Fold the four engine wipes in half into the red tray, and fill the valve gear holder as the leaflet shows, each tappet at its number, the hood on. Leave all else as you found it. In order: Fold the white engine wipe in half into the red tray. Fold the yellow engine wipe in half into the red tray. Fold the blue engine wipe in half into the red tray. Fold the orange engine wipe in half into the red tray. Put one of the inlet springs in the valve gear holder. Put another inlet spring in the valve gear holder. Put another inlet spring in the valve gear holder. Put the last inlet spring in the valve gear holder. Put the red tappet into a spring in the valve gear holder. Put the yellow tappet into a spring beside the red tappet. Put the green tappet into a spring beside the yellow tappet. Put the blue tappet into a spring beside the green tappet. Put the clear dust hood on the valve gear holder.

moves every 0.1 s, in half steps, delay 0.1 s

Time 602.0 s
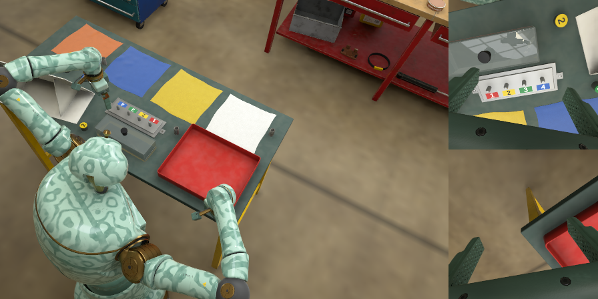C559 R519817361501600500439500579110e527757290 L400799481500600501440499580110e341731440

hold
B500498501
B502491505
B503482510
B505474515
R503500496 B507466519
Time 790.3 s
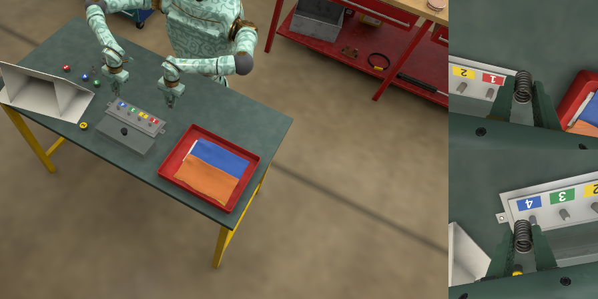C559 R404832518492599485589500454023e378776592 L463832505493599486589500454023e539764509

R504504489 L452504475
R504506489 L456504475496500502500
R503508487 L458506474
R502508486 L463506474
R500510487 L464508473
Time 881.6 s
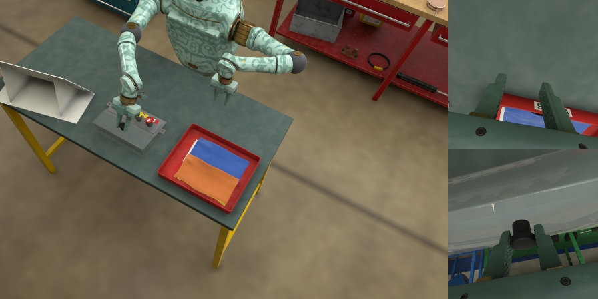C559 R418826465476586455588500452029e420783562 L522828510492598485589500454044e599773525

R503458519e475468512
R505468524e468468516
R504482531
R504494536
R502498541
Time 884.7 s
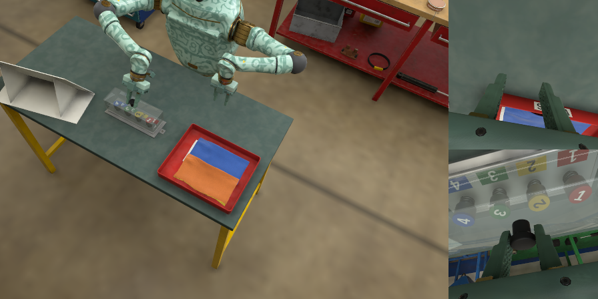C559 R423830499476586455589500454029e391771580 L522828510492598485589500454044e599773525

R501512502
R501504502
hold
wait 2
R501500502
R501502502
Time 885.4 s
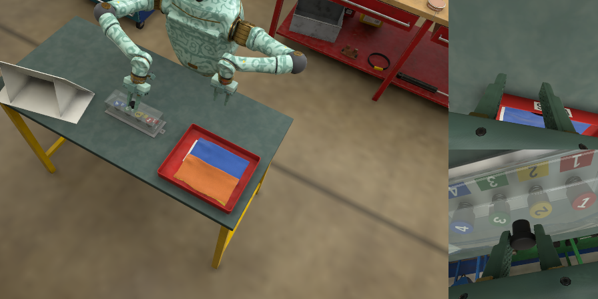C559 R423833499476586455589500454029e391772579 L522828510492598485589500454044e599773525

R501502502
R501502502
R501502502
R501504502
R501504502
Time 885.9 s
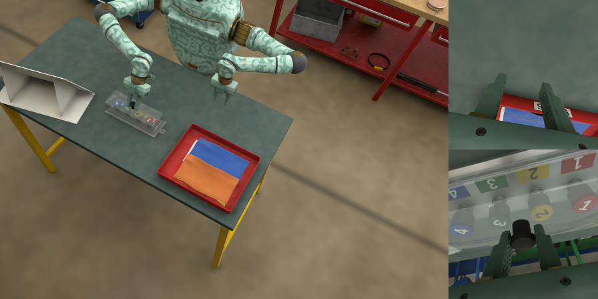C559 R423835499476586455589500454029e391773579 L522828510492598485589500454044e599773525

hold
R501500502
hold
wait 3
R501500502
R501502502
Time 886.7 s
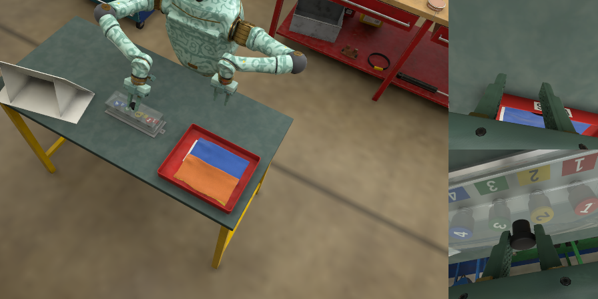C559 R423836499476586455589500454029e391774579 L522828510492598485589500454044e599773525

R501502502
R500504500
hold
R498506501
hold
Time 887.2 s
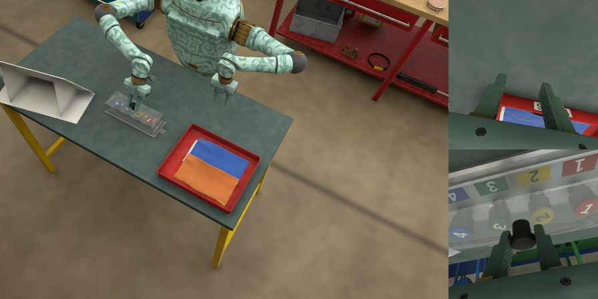C559 R423836499476586455589500454029e391774579 L522827510492598485589500454044e599773525

hold
R500508500
R500510500
R500514500
hold
R498516501
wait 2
R498508501
R500502500502500499526
R500500500
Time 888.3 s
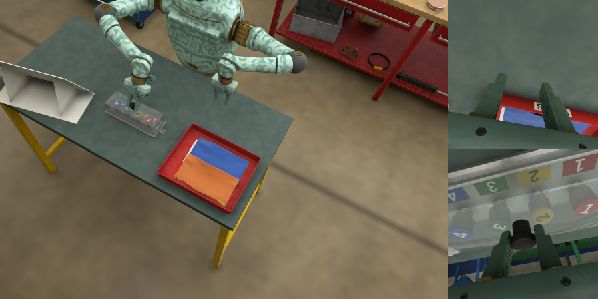C559 R423836499476586454589500454029e391774579 L522828510492598485589500454044e599773525

hold
hold
hold
R501494502
R499488503
R499482503
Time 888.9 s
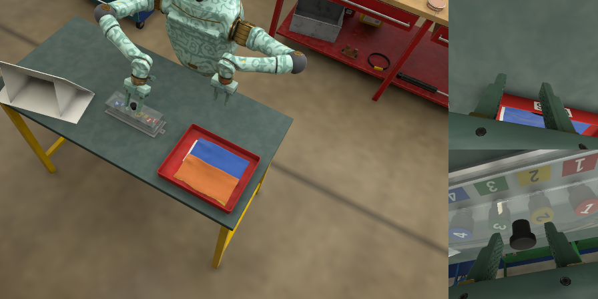C559 R423836499476586455589500454055e391774579 L522827510492598485589500454044e599773525

R500476500
R500468500
R500464500
R501466502
R499466503500502500507
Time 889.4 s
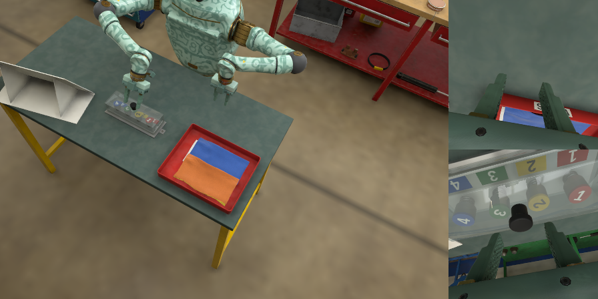C559 R423829499476586455589500454055e391770580 L522827510492598485589500454044e599773525

R498466510504500498500
R498468523509500496510
R494470547511500495500
R492472569513500494509
R489476586512500492500
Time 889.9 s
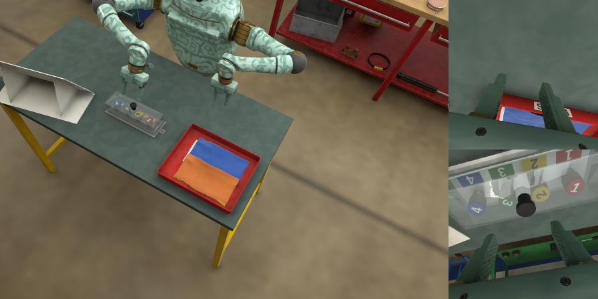C559 R422820505478589459589500453070e389765584 L522828510492598485589500454044e599773525

R488482593512498492507
R488488593514498493500
R488494588514500493506
R489500581512500496500
R490502579512500496505
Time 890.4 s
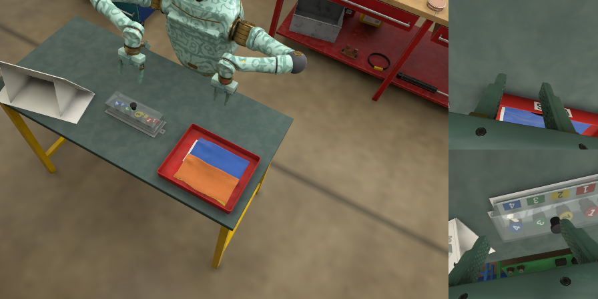C559 R419816529485594469589499454092e379759599 L522827510492598485589500454044e599773525

R489502577511502495500
R490504579511502495506
R490506579511500495500
R489508577511500495505
R490510574509500496500
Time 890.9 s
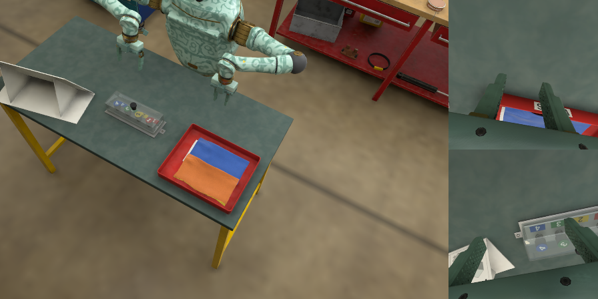C559 R416817550489597477589500454103e372759614 L522827510492598485589500454044e599773525

R490512570509500496500
R492512555507500496500
R496510538506500499500
R498506519
R501502506502502499500
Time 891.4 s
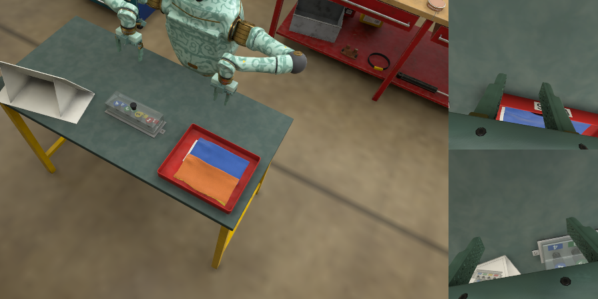C559 R413820566492598484589500455108e368762627 L522827510492598485589500454044e599773525

R501500502
hold
hold
hold
hold
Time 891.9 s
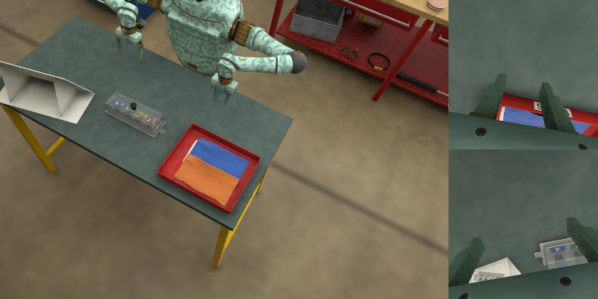C559 R413820566492598484589500454108e368763627 L522827510492598485589500454044e599773525

hold
hold
hold
hold
hold
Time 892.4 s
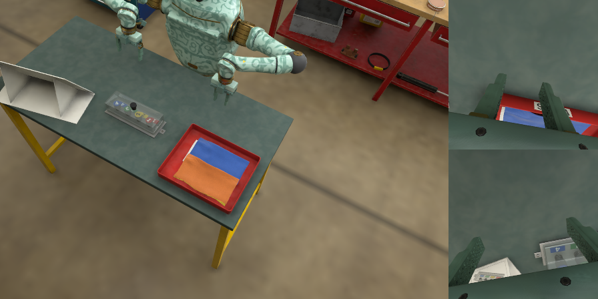C559 R413820566492598484589500454108e368763627 L522827510492598485589500454044e599773525

done
